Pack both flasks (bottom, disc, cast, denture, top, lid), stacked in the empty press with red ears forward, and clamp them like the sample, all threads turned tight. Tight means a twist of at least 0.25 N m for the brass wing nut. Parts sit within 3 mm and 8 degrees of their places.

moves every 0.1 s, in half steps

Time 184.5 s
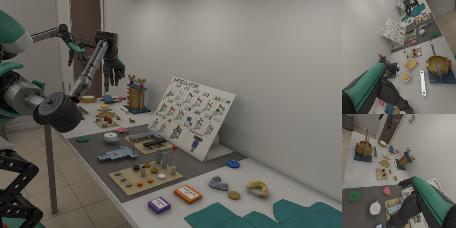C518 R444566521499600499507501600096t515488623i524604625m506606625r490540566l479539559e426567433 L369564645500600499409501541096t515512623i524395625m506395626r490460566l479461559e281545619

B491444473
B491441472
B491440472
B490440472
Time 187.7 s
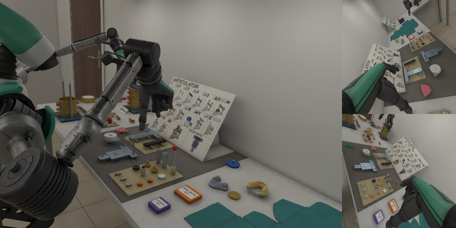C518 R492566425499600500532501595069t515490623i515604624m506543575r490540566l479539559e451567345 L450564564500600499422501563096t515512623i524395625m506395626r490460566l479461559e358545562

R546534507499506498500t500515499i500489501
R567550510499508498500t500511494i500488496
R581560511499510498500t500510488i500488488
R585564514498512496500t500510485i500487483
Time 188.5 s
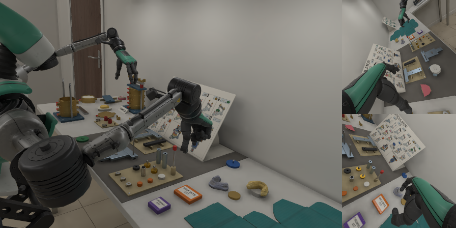C518 R523590430501600498545502589033t516514612i515580614m507543574r490540566l479539559e458563350 L450564564500600499422501563096t515512623i524395625m506395626r490460566l479461559e358545562

R587564513498512496500t501515495i502485494m500500497r500500497l501500497
R585564514498512496500t500499500i500502500m499500500r500500501l501500500
R585564514500512496500t500501498i500500497m499500500r499500500l501500500e539484543
R585564514500512496500t500491499i499509499m500500502r500500502l500500502e540484550
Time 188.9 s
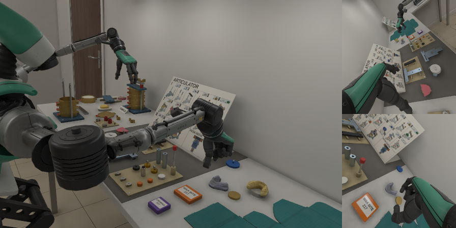C518 R539602433502600496552502585022t516521609i516573610m506543573r490540565l479539558e466560359 L450564564500600499422501563096t515512623i524395625m506395626r490460566l479461559e358545562

R582564513500512496500r500500501e537486553
R576570514500510496500e537502558
R563562511500508496500i500501500e533506553
R541548507
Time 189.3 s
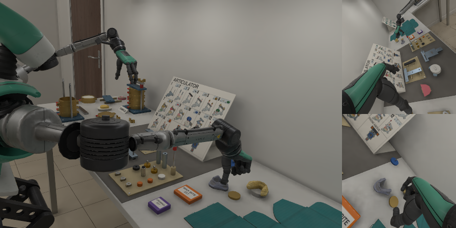C518 R557618436503600495558502581031t516515608i516579608m506543574r490540566l479539560e473559371 L450564564500600499422501563096t515512623i524395625m506395626r490460566l479461559e358545562

R521528506501504497500
R508520503
R503512501
R500508500
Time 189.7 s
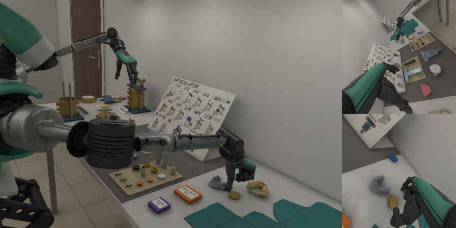C518 R560623436504600495560501580031t516515608i516579608m506543574r490540566l479539560e475560374 L450564564500600499422501563096t515512623i524395625m506395626r490460566l479461559e358545562

R500504500
R500502500
hold
hold
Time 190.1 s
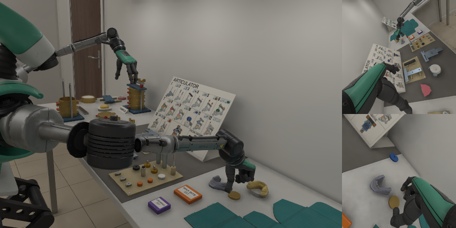C518 R560624436504600496560501580031t516515608i516579608m506543574r490540566l479539560e475560374 L450564564500600499422501563096t515512623i524395625m506395626r490460566l479461559e358545562

R501506497
R501514497
R502522495
R500526496
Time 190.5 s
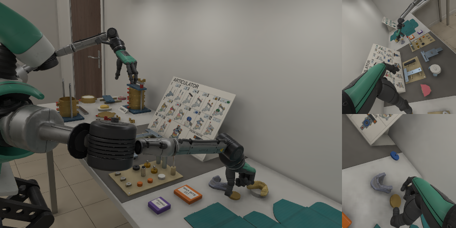C518 R560628435504600495560501580031t516515608i516579608m506543574r490540566l479539560e475561374 L450564564500600499422501563096t515512623i524395625m506395626r490460566l479461559e358545562

R500526496
R499520498
R500514500
R500510500
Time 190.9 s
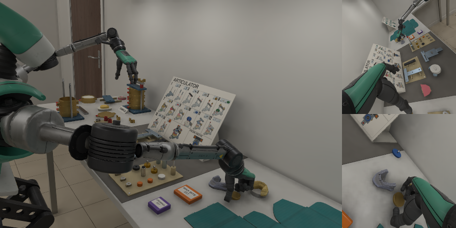C518 R560631435504600496560501580031t516515608i516579608m506543574r490540566l479539560e475563375 L450564564500600499422501563096t515512623i524395625m506395626r490460566l479461559e358545562

R500508500
R500504500
hold
R500502500498500501500
hold
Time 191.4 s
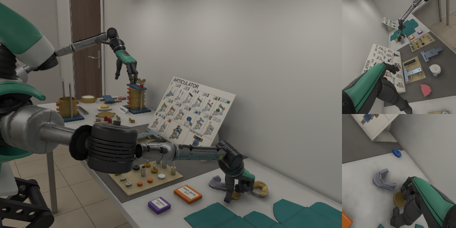C518 R560632435504600495560501580031t516515607i516578608m506543574r490540566l479539560e476563375 L450564564500600499422501563096t515512623i524395625m506395626r490460566l479461559e358545562

hold
Rt500503499i500498500
Rt500505499i500496500
hold
R499502498t501505500i501495500
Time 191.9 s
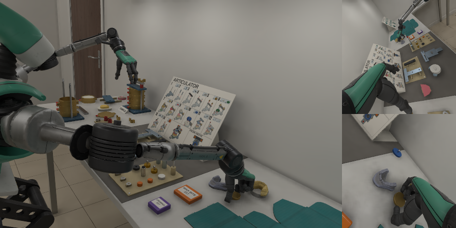C518 R560632435504600495560501580026t516519607i516575608m506543574r490540566l479539560e476563375 L450564564500600499422501563096t515512623i524395625m506395626r490460566l479461559e358545562

Rt501504500i501495500
Ri501495500
Rt500498500i500499500
Rt499500499i500498499m500500499r500500499l500500499
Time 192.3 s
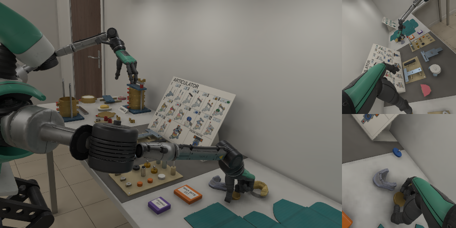C518 R560633435504600495560502580022t517520607i517572607m506543574r490540566l479539560e476563375 L450564564500600499422501563096t515512623i524395625m506395626r490460566l479461559e358545562

Rt499503499i500496499m500500497r500500497l500500497
Rt500504499i500497499l501500497
Rt501505499i501495499m500500497r500500497
Rm500500497r500500497l501501497
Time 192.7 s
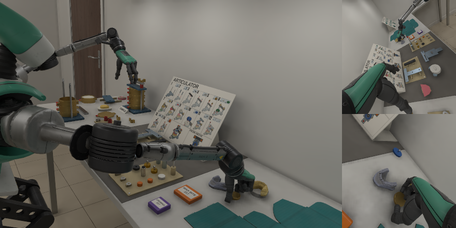C518 R560633435504600495560502580021t516521606i517571607m506543570r490540563l479539557e476563375 L450564564500600499422501563096t515512623i524395625m506395626r490460566l479461559e358545562

Rm500500497
R500498500m500500497r500500497l500500498
R500492500m500500497r500500497l500500498
R498484501
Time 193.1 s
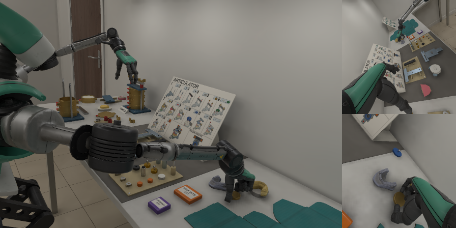C518 R560632435504600495560502580021t517522606i517571607m506543567r491540559l479540554e476563375 L450564564500600499422501563096t515512623i524395625m506395626r490460566l479461559e358545562

R496470502m500500497r499501498l500501498
R491456504500498500500
R476434514500494500500
R457420526500490500500m500501498r500501499l500501499e485476474
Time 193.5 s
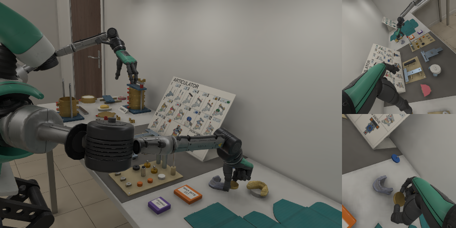C518 R558624436504600495558502581020t517522606i517571607m506544564r490541558l479541552e474561373 L450564564500600499422501563096t515512623i524395625m506395626r490460566l479461559e358545562

R442420537500486500500e482472473
R432430542500484500500
R424440546498482501500m500501500r500501499
R423444547499482503500
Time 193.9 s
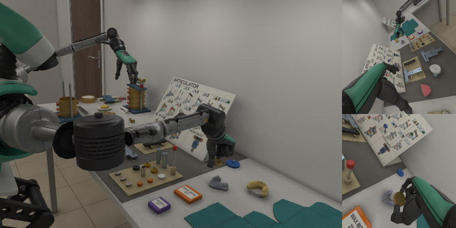C518 R542607446505600495547502588021t517522606i517571607m506545563r490542556l478541551e471557367 L450564564500600499422501563096t515512623i524395625m506395626r490460566l479461559e358545562

R422446549501482502500
R422446549501482502500
R422446549498482501500
R422446549498482501500
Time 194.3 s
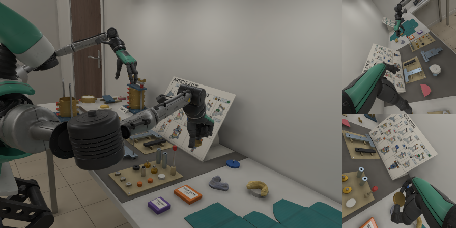C518 R526596457506600495536502593021t517522606i517571607m506545563r490542556l478541551e470555366 L450564564500600499422501563096t515512623i524395625m506395626r490460566l479461559e358545562

R422448549501480502500e499478507
R422446549501480502500
R421446548501482502500
R422448549499482503500
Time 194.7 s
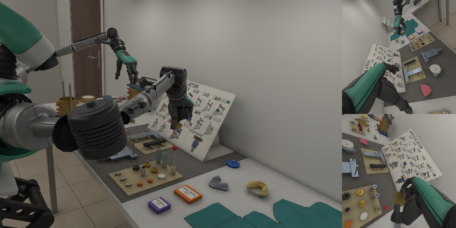C518 R509585467506600497523502597021t517522606i517571607m506545563r490542556l478541551e470550368 L450564564500600499422501563096t515512623i524395625m506395626r490460566l479461559e358545562

R424448549498482501500
R422448549500482500500e506470526
R422448549501482502500e505466529
R423448547501482502500e505466533
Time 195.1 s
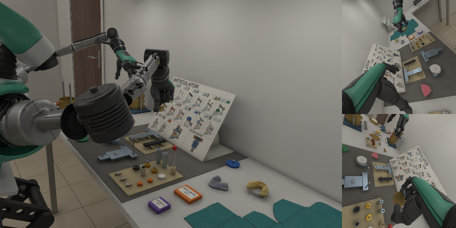C518 R493574477506600497510502600021t517522606i517571607m506545563r490542556l478541551e472544374 L450564564500600499422501563096t515512623i524395625m506395626r490460566l479461559e358545562

R436456538501484502500e502470528
R452468530500488500500e503480525
R468476520e503486519
R479486512501496502500e501490511
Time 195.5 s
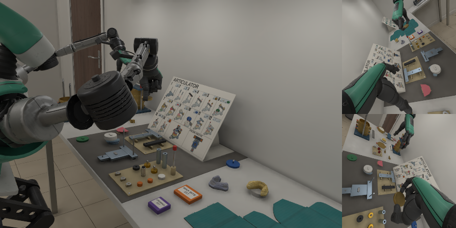C518 R484568483506600497503503600021t517522606i517571607m506545563r490542556l478541551e472539379 L450564564500600499422501563096t515512623i524395625m506395626r490460566l479461559e358545562

R489492505e501496506
R498496501e501500502
hold
hold
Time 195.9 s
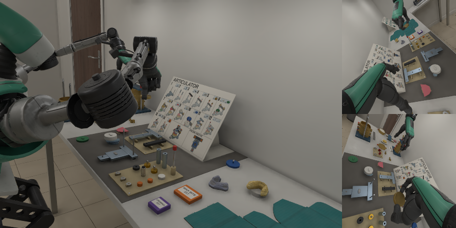C518 R483567484505600498501502600021t517522606i517571607m506545563r490542556l478541551e472539380 L450564564500600499422501563096t515512623i524395625m506395626r490460566l479461559e358545562

hold
B500503499
B499507497
B497513495
B496518493
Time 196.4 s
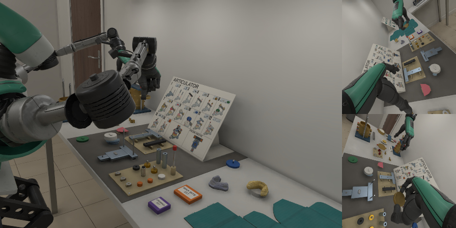C518 R482567484505600498502502600021t517522606i517571607m506545563r490542556l478541551e470539381 L450564565500600499423500563096t515512623i524395625m506395626r490460566l479461559e357545564

B495523491
B495528489
B494533488
B493537486
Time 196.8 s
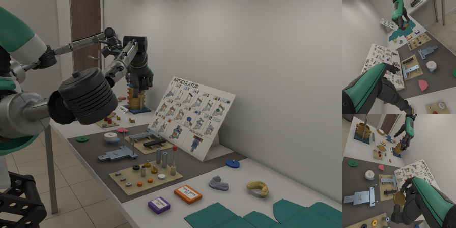C518 R474567488505600498505502600021t517522606i517571607m506545563r490542556l478541551e460539385 L444564570500600499425500566096t515512623i524395625m506395626r490460566l479461559e352545571

B492541484
B492545482
B491549481
B490552480
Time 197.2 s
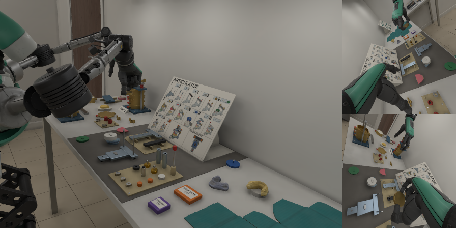C518 R464567495505600498510502600021t517522606i517571607m506545563r490542556l478541551e443539393 L438564578500600499428500569096t515512623i524395625m506395626r490460566l479461559e345545585

B490555479
B490557478
B489559477
B489561477
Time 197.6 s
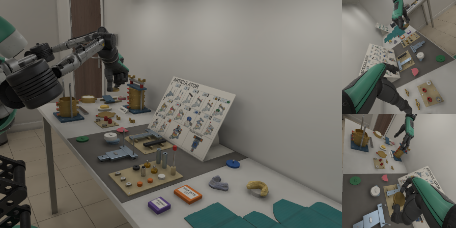C518 R448567506505600497517502599021t517522606i517571607m506545563r490542556l478541551e422539405 L428564590500600499433500574096t515512623i524395625m506395626r490460566l479461559e337545602

B489562476
B489563476
B488563476
B488563476
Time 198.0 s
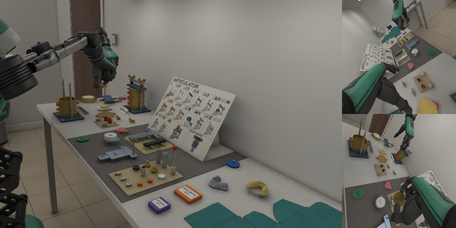C518 R435567517505600497523502597021t517522606i517571607m506545563r490542556l478541551e400539419 L420564602500600499437501578096t515512623i524395625m506395626r490460566l479461559e329545622

B489562476
B489561476
B489560477
B490558477
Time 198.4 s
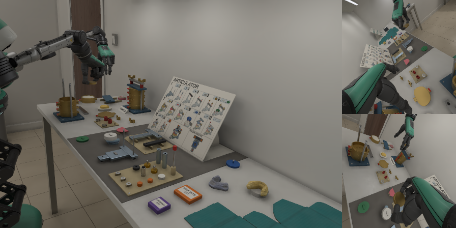C518 R419567531504600496531502595021t517522606i517571607m506545563r490542556l478541551e379539435 L411564618500600499444501583096t515512623i524395625m506395626r490460566l479461559e323545642

B490555478
B490552480
B491549482
B492546482
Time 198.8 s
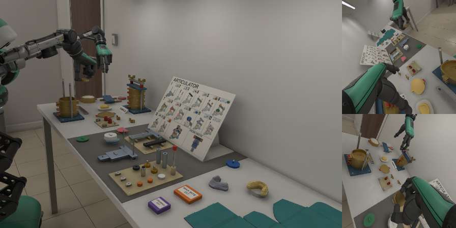C518 R409567542504600496536502593021t517522606i517571607m506545563r490542556l478541551e362539449 L406564628500600499448501586096t515512623i524395625m506395626r490460566l479461559e319545659

B492542483
B493538485
B494533488
B494529489
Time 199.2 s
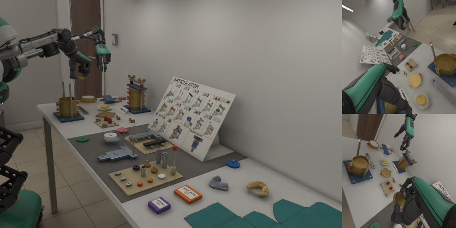C518 R400567552504600496540502591021t517522606i517571607m506545563r490542556l478541551e351539460 L402564639500600499453501588096t515512623i524395625m506395626r490460566l479461559e317545672

B495524491
B496519493
B497513495
B498508497
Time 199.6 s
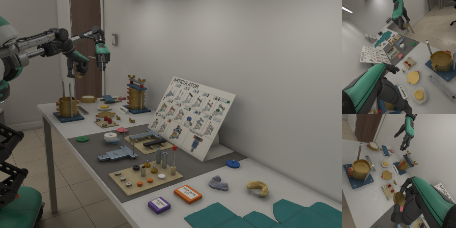C518 R396567557504600496542502591021t517522606i517571607m506545563r490542556l478541551e345539466 L400564644500600499455501589096t515512623i524395625m506395626r490460566l479461559e315545679

hold
hold
R498500501 L497500499
R488500517 L481500507500494500500
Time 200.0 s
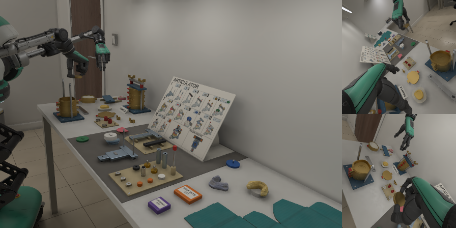C518 R396567557504600496543502590021t517522606i517571607m506545563r490542556l478541551e344539467 L400564644500600499455500589096t515512623i524395625m506395626r490460566l479461559e315545680

R474500537499500498500 L460498518500486500500
R456502564 L436496529500478500500
R445504583500500496500e515470535 L421498534500474500500
R439504590e516460546 L409498538500470500500
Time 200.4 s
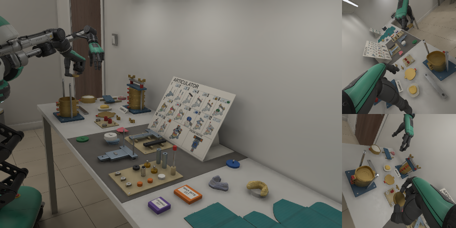C518 R388568569506600496543502590021t517522606i517571607m506545563r490542556l478541551e347535472 L388564649500600500443500582096t515512623i524395625m506395626r490460566l479461559e301547689

R438504591501500497500 L404498540500466500500
R438506591503502496500 L402496541500466500500
R439514590502502495500 L402500541498466501500
R446530585e515466566 L402500541499466503500
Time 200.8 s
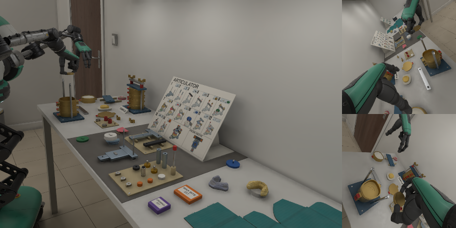C518 R376570589509600496544500590021t517522606i517571607m506545563r490542556l478541551e351527484 L367564658501600499424501565096t515512623i524395625m506395626r490460566l479461559e278553696

R451550577501500497500e514472569 L402498541501466502500
R462574559e516488555 L404498540501468502500
R472590538e519504544 L406498539501468502500
R487600520e521516530 L420498532501472502500
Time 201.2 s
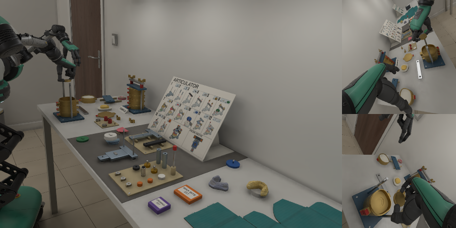C518 R367584602510599496543499590021t517522606i517571607m506545563r490542556l478541551e354524497 L347564666501600500410501544096t515512623i524395625m506395626r490460566l479461559e258562696

R496598506e522522523 L438496524501480502500
R500578500e518520514 L458498518499486503500
R502550499 L471498514498490501500
R500532500 L483500506500494500500
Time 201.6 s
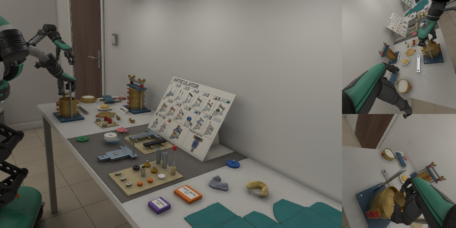C518 R366600603510599496543499590021t517522606i517571607m506545563r490542556l478541551e358528501 L337564670501600499406501533096t515512623i524395625m506395626r490460566l479461559e249567693

R500518500 L492498502
R499510498 L498498501501500502500
R501506497
L502500499
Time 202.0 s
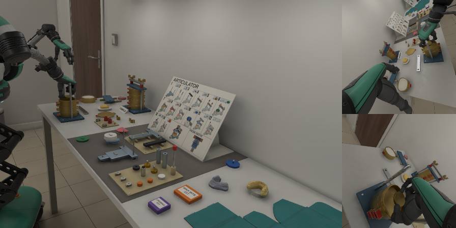C518 R366604602510599496543499590021t517522606i517571607m506545563r490542556l478541551e359529501 L335564671500600500405500532096t515512623i524395625m506395626r490460566l479461559e249567693

R500500500
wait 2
R500500500
hold
R497500499499500503500
R497500499500500504500
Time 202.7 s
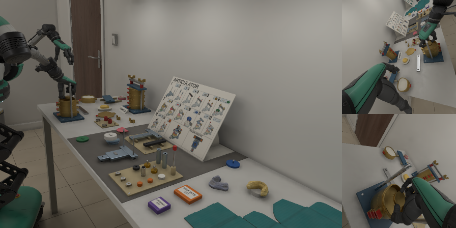C518 R366604603510599496543499590021t517522606i517571607m506545563r490542556l478541551e359529501 L336564671500600500405500532096t515512623i524395625m506395626r490460566l479461559e249567693

R497500499501500506500
R497502499501500506500
R497504499500500504500
R497504499500502504500
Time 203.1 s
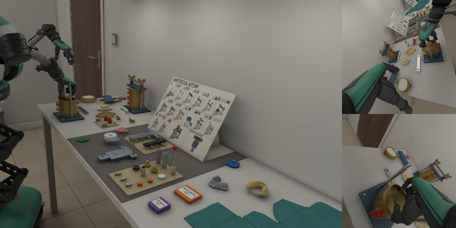C518 R366605602505600496543501590021t517522606i517571607m506545563r490542556l478541551e359530501 L336564671500600500405500532096t515512623i524395625m506395626r490460566l479461559e249567693

R500504500
R500504500500500500500
hold
hold
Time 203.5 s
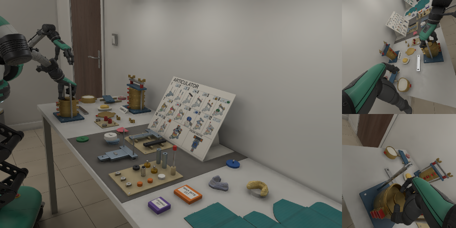C518 R365606602504600496544501590021t517522606i517571607m506545563r490542556l478541551e360531501 L336564671500600500405500532096t515512623i524395625m506395626r490460566l479461559e249567693

hold
Rt499502499i500497499
Rt499500500i500499500
Rt500499500i500501500
Rt500498500i500502500
Rt500497500i500502500
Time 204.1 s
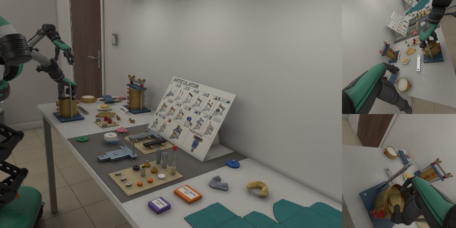C518 R365606602504600496544501590023t517521606i517572607m506545563r490542556l478541551e359531501 L336564671500600500405500532096t515512623i524395625m506395626r490460566l479461559e249567693

Ri500503500m500499505r500500503l500500503
Rm500500506r500499504l500499503
Ri499502500m500500506r500498507l501498506
R500498500m500500506
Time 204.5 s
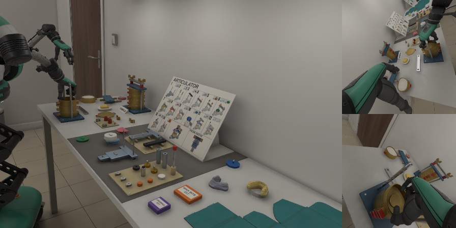C518 R365606602504600496544501590027t517518607i517575607m506545569r490541561l478540555e359531501 L336564671500600500405500532096t515512623i524395625m506395626r490460566l479461559e249567693

R500494500m500499505r500499505l500500503
R499484498m500499504r500500502l500500502
R499476498r500500502
R499474498
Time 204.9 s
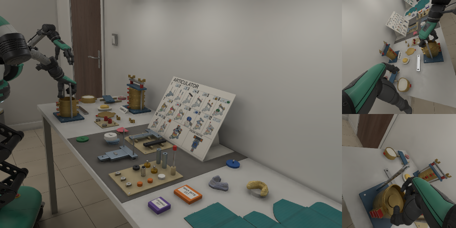C518 R365603602504600496544501590026t517518607i516576607m506544574r490540565l479540558e359530500 L336564671500600500405500532096t515512623i524395625m506395626r490460566l479461559e249567693

R500480500l500500501e493488499
R500486500
R498492501
R498496501
